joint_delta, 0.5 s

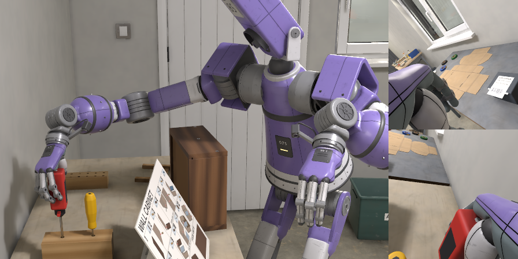R joints 76 57 -41 70 89 -63 -12, 597 -362 202, -4 26 -96, 96 27 3, 31, tips -6 22 120, 24 63 124, 6 73 126, -15 67 122. L joints 62 65 -20 125 40 -87 51, 517 332 323, 25 7 -97, -93 -26 -26, 34, tips 15 -22 124, 21 -71 125, 4 -72 126, -13 -72 121. Torso joints 447. Base. Camera 1379 770 791, -73 -62 -29, -64 77 -1

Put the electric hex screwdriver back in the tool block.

R494498500497499506496485t514547481i496477490m499481493r503492498 L499501500500500501500501t500500500i500500500
